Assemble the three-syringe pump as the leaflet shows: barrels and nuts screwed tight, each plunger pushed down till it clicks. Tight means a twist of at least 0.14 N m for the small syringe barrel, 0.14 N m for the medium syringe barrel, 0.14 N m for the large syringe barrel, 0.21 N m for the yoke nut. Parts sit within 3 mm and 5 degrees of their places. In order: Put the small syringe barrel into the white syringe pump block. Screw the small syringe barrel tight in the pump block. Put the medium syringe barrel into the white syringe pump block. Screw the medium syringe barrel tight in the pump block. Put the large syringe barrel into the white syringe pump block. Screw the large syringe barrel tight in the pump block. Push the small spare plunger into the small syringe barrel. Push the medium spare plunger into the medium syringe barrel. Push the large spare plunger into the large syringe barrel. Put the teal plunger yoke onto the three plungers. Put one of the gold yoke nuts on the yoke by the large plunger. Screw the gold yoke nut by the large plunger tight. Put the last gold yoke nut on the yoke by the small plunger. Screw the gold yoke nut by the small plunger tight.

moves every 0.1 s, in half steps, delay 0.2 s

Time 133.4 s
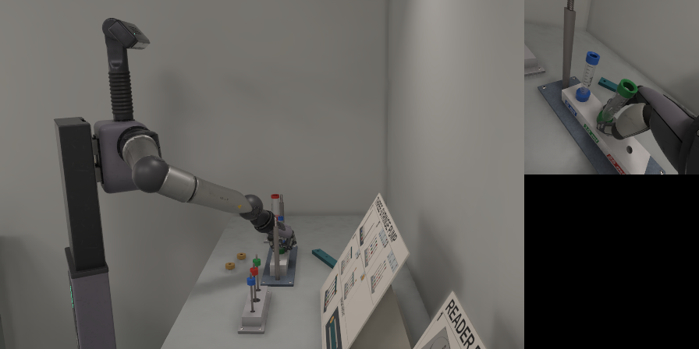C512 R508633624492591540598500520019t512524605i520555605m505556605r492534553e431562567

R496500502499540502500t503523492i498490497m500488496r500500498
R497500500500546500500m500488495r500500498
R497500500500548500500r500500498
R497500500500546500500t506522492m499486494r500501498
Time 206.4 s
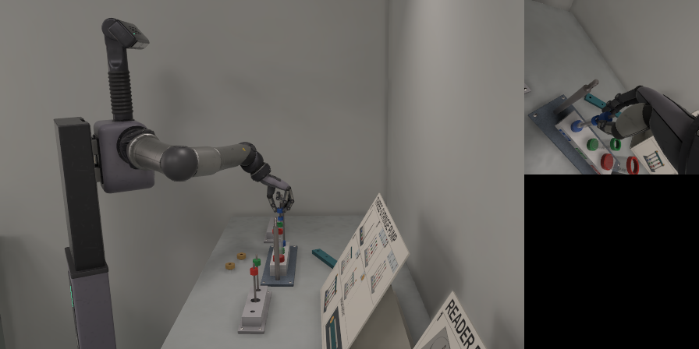C512 R510608640501600500600499501012t513525604i520549605m506551605r492536547e448558574

R499500502t500498500i500503500m501503500
Rt500497500i500504500m500504500
Rt500494500i500509500m500507500r500499502
Rt500496500r500499504
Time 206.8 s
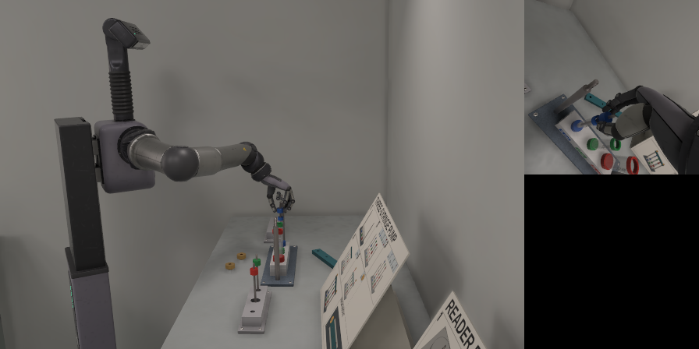C512 R510608640500600500600500501017t512523604i520552605m506554605r492536547e448558574

Rt500498500r500498506
R499498502r500499505
R499486502r500500504
R497462500r500500503
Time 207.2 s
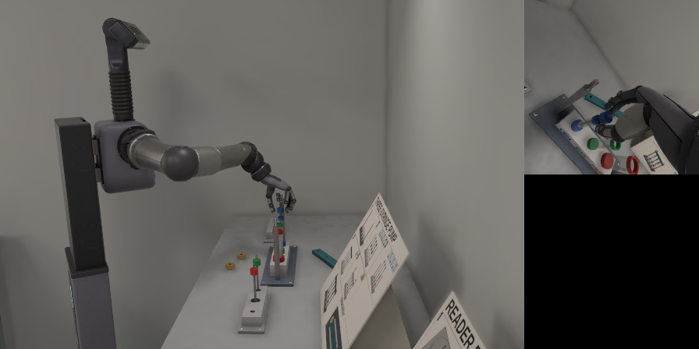C512 R510608640500600500600500501028t512519604i520560605m506560605r492534552e448558574

R494446479500502497500t500499500i500501500m500501500
R485440444497506492500
R476448408496510486500
R469454386496512483500
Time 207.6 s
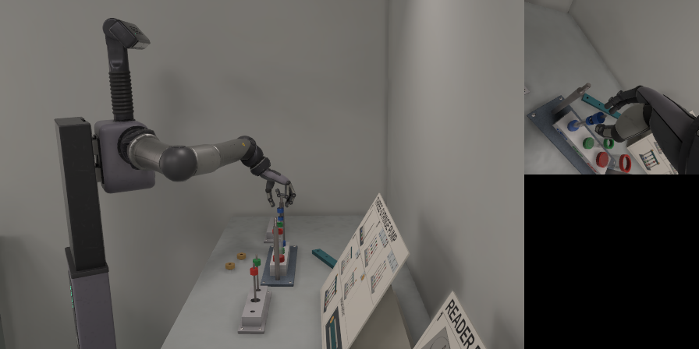C512 R510602638501600500600499500029t512518604i520560605m506560605r492534555e447557574

R467464373496514483500
R467472371494514482500e365546473
R468486369493514486500
R468498369497514492500
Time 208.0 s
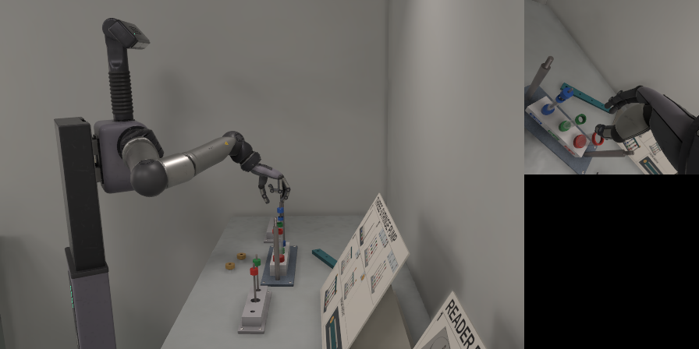C512 R505595619510600498599490493030t512518604i520561605m506561605r492534555e430564567

R468512369500514500500
R471524369503514508500
R472536370505512512500
R474546374505512515500
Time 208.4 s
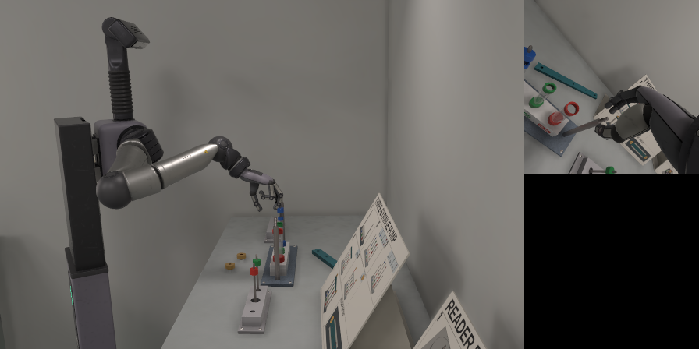C512 R500595597514599496598486486030t512518604i520561605m506561605r492534555e409571565

R473552379505512515500
R475552383505512515500
R479550405505510512500
R487548436
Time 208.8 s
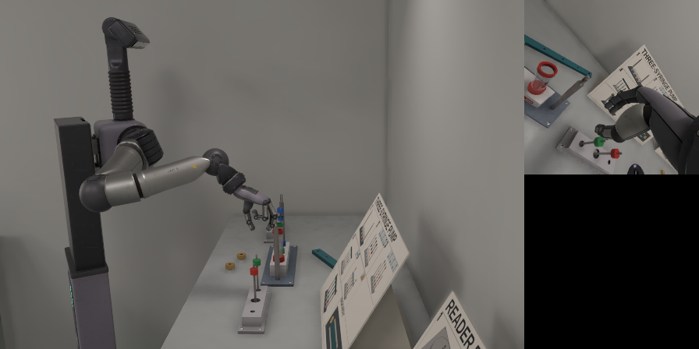C512 R495603576505600499598495479030t512518604i520561605m506561605r492534555e398573567

R493540468500504506500
hold
R498510499
hold
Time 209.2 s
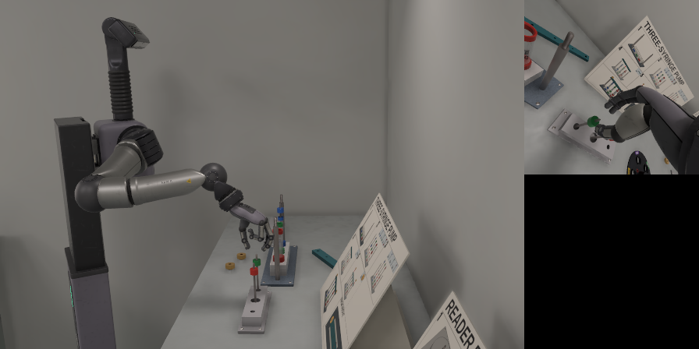C512 R493610565500600500597500475030t512518604i520561605m506561605r492534555e395573568

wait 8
R503498503
hold
hold
hold
